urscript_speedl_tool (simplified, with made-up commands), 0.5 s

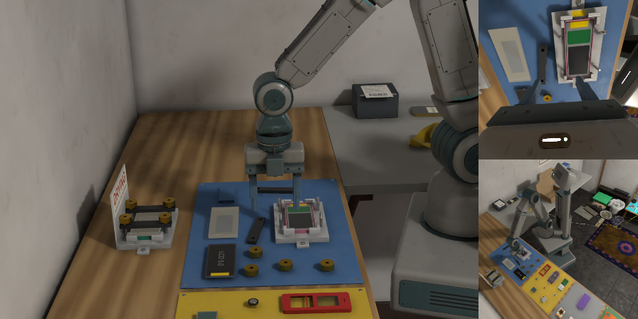R 43 608 1246, 0 100 0, 100 0 -2, 69. Camera 1484, -2 38 92, 100 5 0

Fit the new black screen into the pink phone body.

speedl(in_tool([-0.161, -0.169, 0.020, 0.00, 0.00, 0.00]), a=5)
rq_move(94)
